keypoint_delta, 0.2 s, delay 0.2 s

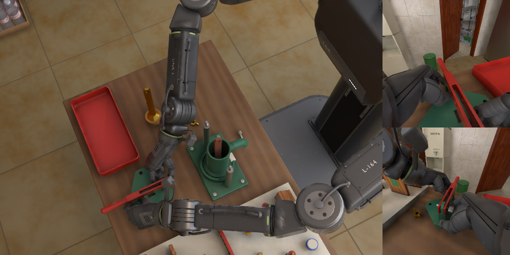R -94 1106 311, 26 79 -56, -90 0 -43, 5, tips 13 31 103, 12 59 104, 6 38 53, -9 36 47, -18 35 43. L -172 1109 262, -26 79 55, 90 -1 43, 2, tips 13 -33 103, 13 -57 104, 6 -38 53, -9 -36 47, -19 -35 43. Base. Camera 1148, -2 92 39, 100 3 0

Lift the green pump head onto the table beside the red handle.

R495489508514500506488500494t500487501i500507501m500499504r500499503l500499503 L503488492520501510481501491t500520500i499486501m500500504r500501503l500501503 B500500500
